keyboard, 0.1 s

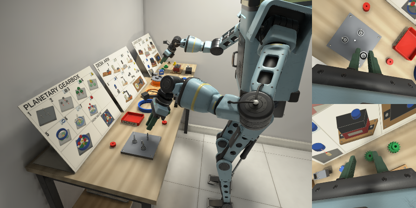R 61 490 1595, -48 84 27, 49 0 87, 45. L -28 494 684, -43 90 -6, -14 0 99, 21. Base. Camera 576, 0 49 87, 100 0 0

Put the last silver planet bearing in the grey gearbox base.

L> a4 f3 s5 q1 x12
